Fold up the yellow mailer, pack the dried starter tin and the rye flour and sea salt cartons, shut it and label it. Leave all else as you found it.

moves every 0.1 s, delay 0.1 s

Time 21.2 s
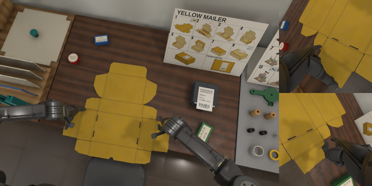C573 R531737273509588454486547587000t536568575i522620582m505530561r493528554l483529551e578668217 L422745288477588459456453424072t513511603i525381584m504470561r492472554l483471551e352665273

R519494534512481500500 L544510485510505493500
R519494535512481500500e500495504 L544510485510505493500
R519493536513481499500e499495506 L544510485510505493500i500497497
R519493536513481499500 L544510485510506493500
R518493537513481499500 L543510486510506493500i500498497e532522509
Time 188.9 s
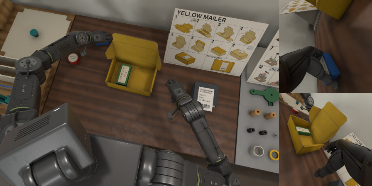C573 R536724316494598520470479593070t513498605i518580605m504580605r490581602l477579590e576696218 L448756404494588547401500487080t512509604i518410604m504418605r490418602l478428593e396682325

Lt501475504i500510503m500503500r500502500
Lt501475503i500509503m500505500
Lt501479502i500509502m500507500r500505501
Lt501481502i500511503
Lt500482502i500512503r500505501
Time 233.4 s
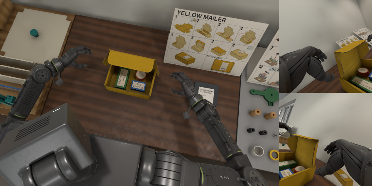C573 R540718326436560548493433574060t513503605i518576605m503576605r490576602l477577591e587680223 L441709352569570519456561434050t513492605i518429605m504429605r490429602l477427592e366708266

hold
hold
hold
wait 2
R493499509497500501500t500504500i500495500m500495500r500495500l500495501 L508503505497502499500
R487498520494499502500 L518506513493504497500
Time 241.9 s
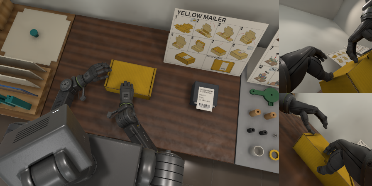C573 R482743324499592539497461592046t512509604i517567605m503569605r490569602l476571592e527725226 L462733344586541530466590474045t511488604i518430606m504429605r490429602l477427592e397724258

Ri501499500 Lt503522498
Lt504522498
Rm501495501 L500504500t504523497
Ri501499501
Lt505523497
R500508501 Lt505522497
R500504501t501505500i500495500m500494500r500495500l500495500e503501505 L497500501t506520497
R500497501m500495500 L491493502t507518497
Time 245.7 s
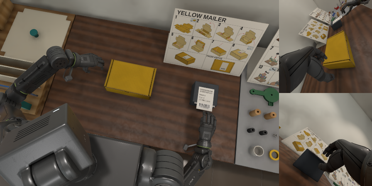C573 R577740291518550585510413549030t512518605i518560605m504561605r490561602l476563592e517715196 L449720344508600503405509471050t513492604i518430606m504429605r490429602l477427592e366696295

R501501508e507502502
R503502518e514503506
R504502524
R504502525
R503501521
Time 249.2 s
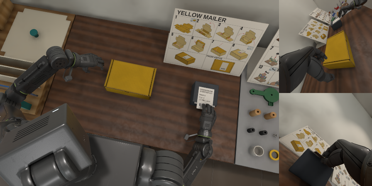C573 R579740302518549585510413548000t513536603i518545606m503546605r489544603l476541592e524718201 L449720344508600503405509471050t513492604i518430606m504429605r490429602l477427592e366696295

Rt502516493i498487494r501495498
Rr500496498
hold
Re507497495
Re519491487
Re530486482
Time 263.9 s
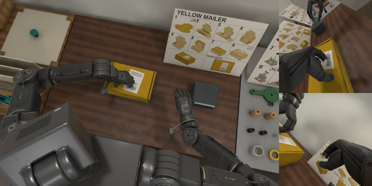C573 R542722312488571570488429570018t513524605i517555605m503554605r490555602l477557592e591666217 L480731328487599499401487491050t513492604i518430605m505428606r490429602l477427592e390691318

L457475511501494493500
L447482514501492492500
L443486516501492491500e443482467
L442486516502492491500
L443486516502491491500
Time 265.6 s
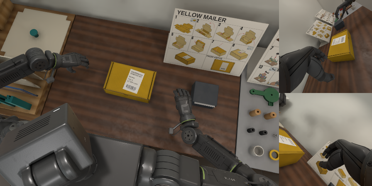C573 R542722312488571570488429570018t513524605i517555605m503554605r490555602l477557592e591667217 L433714343513599505407514466050t513492604i518430605m504430605r490429602l477427592e347664291

R499499497
hold
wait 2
Rt500497500i500502500m500503500r500502500l500502500
Rt500492500i500508500m500508500r500508500l500507500
Rt500487500i500513501m500514501r500512500l500511500
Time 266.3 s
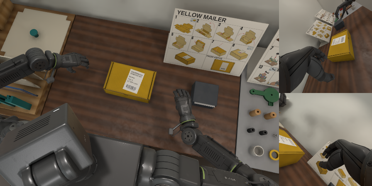C573 R542721312488571570488429570020t512523605i517556605m503556605r490556602l477558592e591666217 L434714343513599505407514466050t513492604i518430605m504430605r490429602l477427592e347664291

Rt500486500i500513501m500514501r500512500l501511500
Ri500509500m500509500r500510500
Rl500505500
Rr500503500
hold
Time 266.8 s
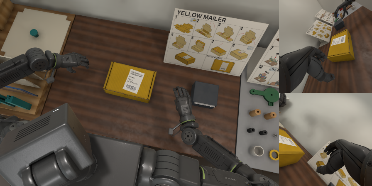C573 R542721312488571570488429570049t512508605i517570605m503570605r489571602l477571592e591666217 L434714343513599505407514466050t513492604i518430605m504430605r490429602l477427592e347664291

hold
hold
hold
hold
hold
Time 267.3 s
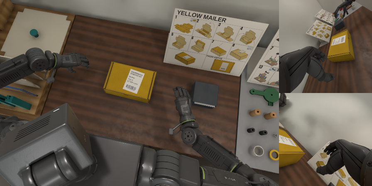C573 R542721312488571570488429570050t512508605i517571605m503570605r489571602l477572592e591666217 L434714343513599505407514466050t513492604i518430605m504430605r490429602l477427592e347664291

hold
hold
hold
hold
hold
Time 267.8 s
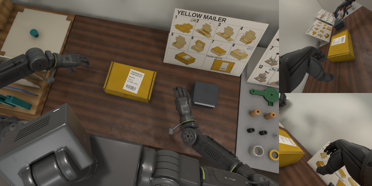C573 R542721312488571570488429570050t512508605i517571605m503570605r489571602l477572592e591666217 L434714343513599505407514466050t513492604i518430605m504430605r490429602l477427592e347664291

done
